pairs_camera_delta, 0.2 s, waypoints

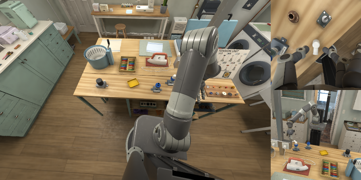R 510 2 852, 0 50 87, 54 73 -42, 44, tips 0 -35 176, 30 125 156, 0 33 178, -30 124 157. Base. Camera 819, 0 -50 -87

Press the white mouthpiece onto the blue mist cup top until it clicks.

position x=+0 y=+0 z=+0 rotation rx=+0.0 ry=+0.1 rz=+0.0 grip=+1 thumb thumb_x=+0 thumb_y=+0 thumb_z=+0 index index_x=+0 index_y=+0 index_z=+0 middle middle_x=+0 middle_y=+0 middle_z=+0 ring ring_x=+0 ring_y=+0 ring_z=+0 | base forward=+0 left=+0 turn_left=+0.0
